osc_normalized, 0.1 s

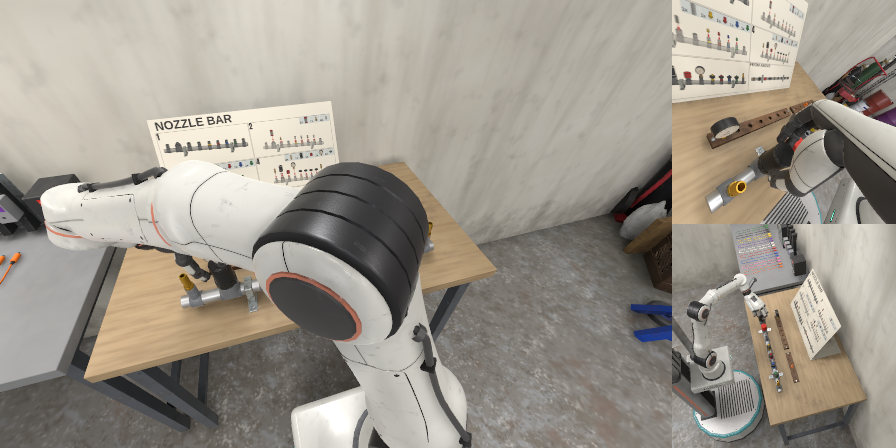R 481 289 157, -1 0 -100, 50 -86 0, 52, tips 21 30 177, 33 103 178, 9 104 178, -14 57 94, -30 55 84. Base. Camera 20 135 680, 69 -20 -70, -28 -96 0

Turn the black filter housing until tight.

[-0.002, 0.001, 0.006, 0.008, -0.001, 0.296, 0.23, 0.000, 0.000, 0.000, 0.000, 0.000, 0.000, 0.000, 0.000, 0.000, 0.000, 0.000, 0.000, 0.000, 0.000, 0.000, 0.000, 0.000, 0.000]
